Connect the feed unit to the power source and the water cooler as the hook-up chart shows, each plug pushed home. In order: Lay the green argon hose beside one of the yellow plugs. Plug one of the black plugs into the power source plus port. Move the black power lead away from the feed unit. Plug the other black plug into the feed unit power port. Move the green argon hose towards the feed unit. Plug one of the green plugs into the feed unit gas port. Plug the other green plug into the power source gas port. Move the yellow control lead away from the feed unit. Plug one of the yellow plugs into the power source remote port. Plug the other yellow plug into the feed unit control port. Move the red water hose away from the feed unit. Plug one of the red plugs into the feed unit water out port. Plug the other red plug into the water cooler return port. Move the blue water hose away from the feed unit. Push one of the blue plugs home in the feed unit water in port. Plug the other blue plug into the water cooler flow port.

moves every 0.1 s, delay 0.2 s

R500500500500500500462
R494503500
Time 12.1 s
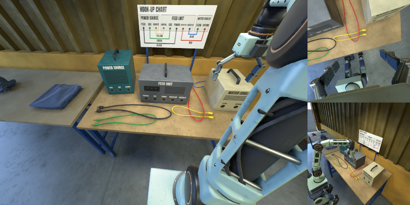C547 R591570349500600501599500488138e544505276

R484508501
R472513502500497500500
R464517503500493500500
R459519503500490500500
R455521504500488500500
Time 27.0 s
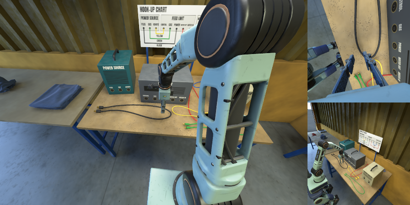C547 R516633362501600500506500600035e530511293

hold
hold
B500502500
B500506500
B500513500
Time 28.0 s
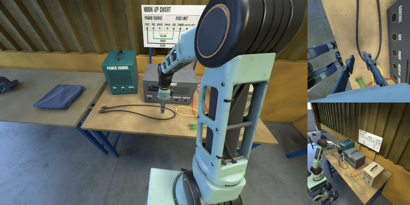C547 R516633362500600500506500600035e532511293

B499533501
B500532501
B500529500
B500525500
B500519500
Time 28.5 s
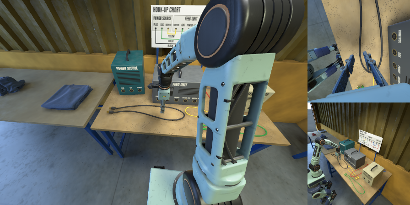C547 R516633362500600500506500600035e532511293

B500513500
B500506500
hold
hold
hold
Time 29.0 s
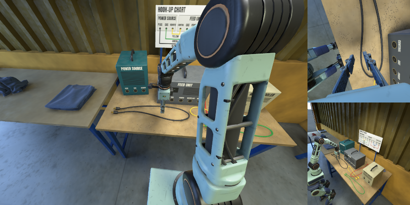C547 R516633362501600500506500600035e530511293

hold
R480501503500500502500
R460501507500500504500
R450502509500499506500
R448502509500499509500
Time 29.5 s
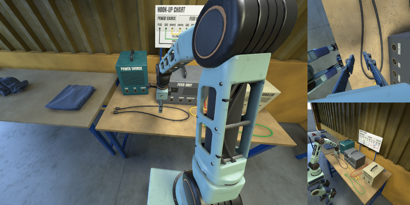C547 R510633363498600500506500600035e529511294

R449502509501499512500
R448502509501499514500
R447503509501498515500
R448503509501498515500
R449502509500499515500
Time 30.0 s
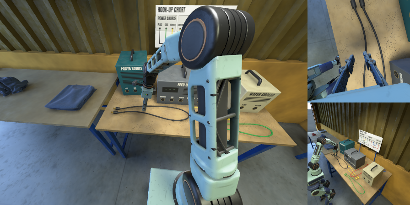C547 R483634369479598500504500600035e526516301

R448502509500499516500
R448504510501499516500
R449505510501499515500
R450508510500499514500
R450511509500499513500e494526524
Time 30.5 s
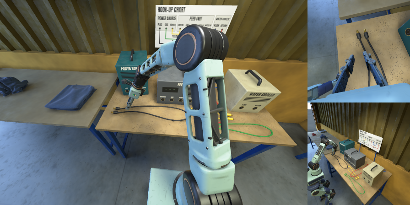C547 R455636374454589500501500600035e526524312

R456515508500499511500
R463519506501500509500
R476523506501500506500
R487523503501500504500
R495515501
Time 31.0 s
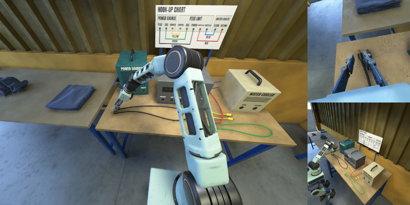C547 R431644378438579499499500600035e523538324

hold
hold
hold
hold
R499507496500499502500
R498515493499497504500
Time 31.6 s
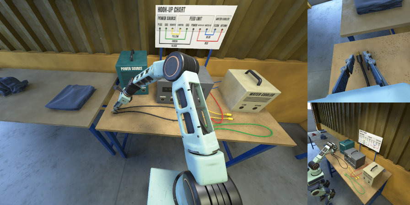C547 R429649379436577499499500600035e523544328

R499517494499498504500
R500514499
R500512499
R500513500
R500511500
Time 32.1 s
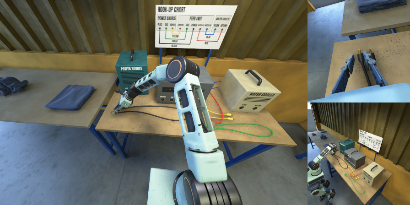C547 R428655377433574497496500600035e526549332

R500509501
R500506502
R500503502
hold
hold
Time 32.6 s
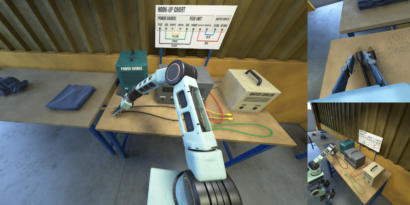C547 R428661377433574497496500600034e526553334

R500502500500500500490
R500502500500500500490
R500502500500500499490
R500502499500500499490
R500501499500500500490
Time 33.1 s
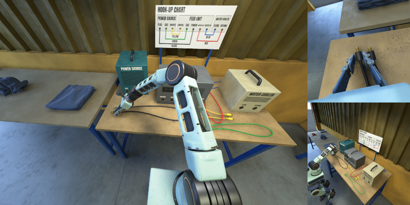C547 R428661378433574498496500600025e526554334

R500501500499500500490
hold
hold
R500490500
R500477500500502500500
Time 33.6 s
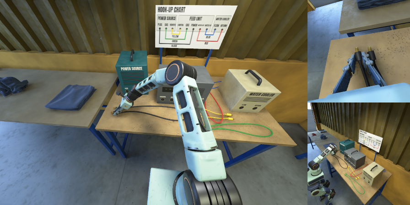C547 R428661378433574497496500600023e526553334

R499464503500507499500
R498458506500512498500
R496456509500516498500
R495458511500518498500
R495461515499518497500
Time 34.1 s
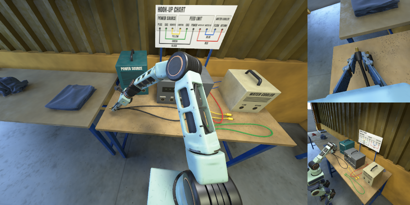C547 R428647379434575504507500600023e525542328

R494466518499518497500
R492471522499519497500
R492476525500519497500
R491483529500520498500
R491489532500520498500
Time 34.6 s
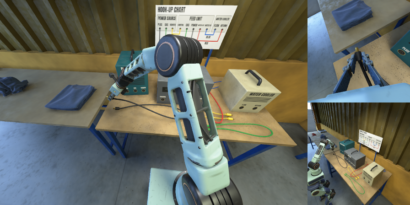C547 R425627388442578524540501592023e513528313

R491495533499519497500
R493499532499519497500
R502500529499520498500
R512501524500520498500
R523502511499519498500e481502485
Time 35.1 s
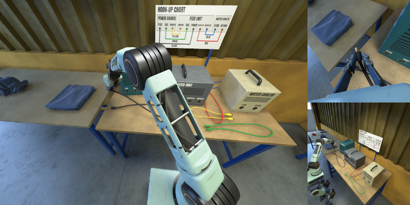C547 R421621405457581541569501572023e494532307

R530505499498519498500e485495479
R532512492498520498500
R530521492498520498500
R523531493498519498500
R518537496498519498500
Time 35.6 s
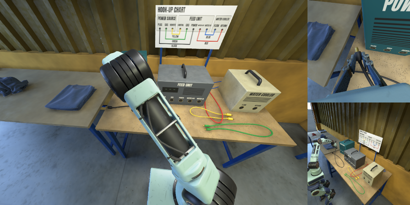C547 R433623409475582551590501543023e485533300

R514538503498517499500
R510534510498515499500
R506527515498512499500
R501519517499508500500
R500512517
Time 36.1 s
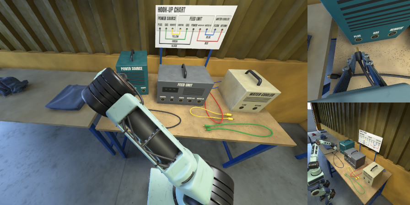C547 R443641409494585553599500511023e473544298

R500508514
R500503508
hold
R500499500500501500500
hold
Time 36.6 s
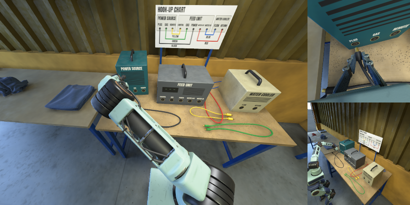C547 R443648417498585552600500505023e471554304

hold
R499499503499501500500
R498499506
R498501507
R499503506
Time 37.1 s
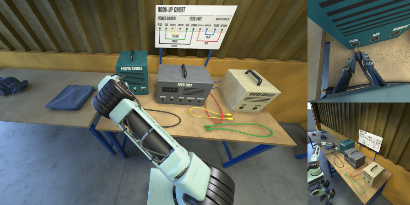C547 R443648418498585552600500504023e471555304

R499503505
R500502505
R500501504
R500500503
R500499502
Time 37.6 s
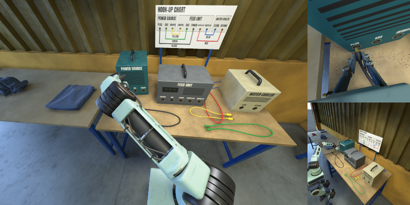C547 R442649421498585552600500503023e472558307

R500499502
hold
hold
hold
R499499503
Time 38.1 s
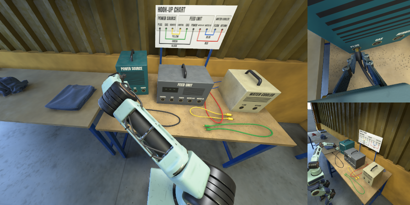C547 R442649422498585552600500503023e472559308

R499499506
R499499508
R499499509
R499499509
R499499509
R499499511
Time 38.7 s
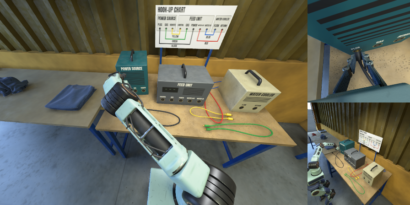C547 R442649424499586551600500503023e473562310

R499499513
R499499511
R499499509
hold
hold
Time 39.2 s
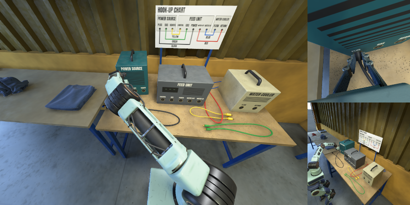C547 R442649426499587550600500503023e474564313

R499499504
R500500500502500501513
R500500499
R500500499501500500500
R500500500
R500498499
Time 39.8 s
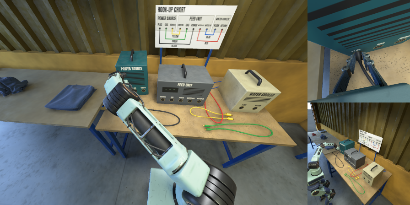C547 R442649426498586551600500503032e473563311

R501491493500499500500
R503482486499497500500
R508477481497491500500
R514479479495486499500
R519483480494483499500
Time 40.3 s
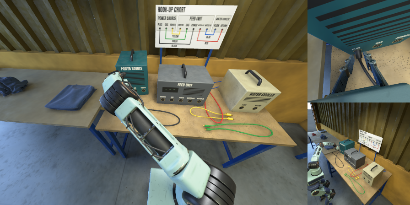C547 R442645422497586552600500505036e473557308

R520487480494482499500e529468501
R520491483494482498500
R520494484494481498500
R521496486494481497500
R521497487494482497500
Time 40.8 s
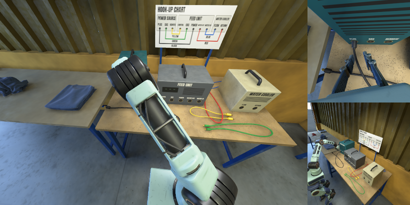C547 R452636412485590541594500535036e487538307

R520498487495482497500
R520497488495482497500
R520498487495482496500
R520498488496482496500
R521499487496482496500
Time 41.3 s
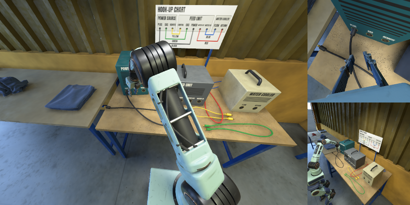C547 R463635404478594526576500565036e501531310

R521499487496482496500
R521499487496482495500
R522499486497482495500
R524498484497482495500
R527498482498483495500
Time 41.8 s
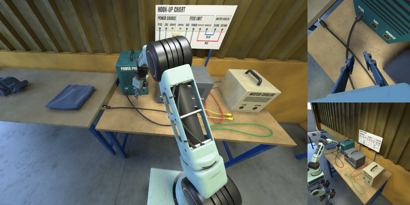C547 R475634396480597510546500589036e511528312

R529498481499486495500
R528498480499490496500
R518499488499494498500
R506500496499498499500
hold
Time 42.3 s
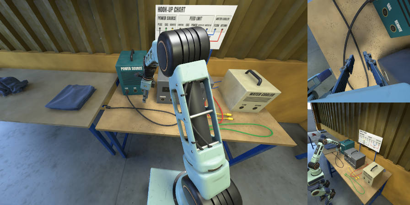C547 R488633387486599504523499597036e516523308

hold
R496506502500500499497
R491513504499500498500e487510507
R488519505499499494500
R488520504499497491500
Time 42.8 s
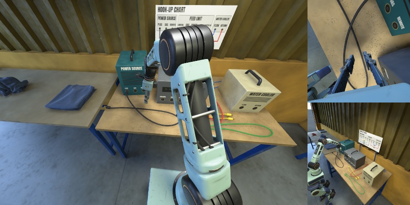C547 R489634386487599503521500598034e516523309

R492521503499498492500
R496520502499499494500
R499513500
hold
hold
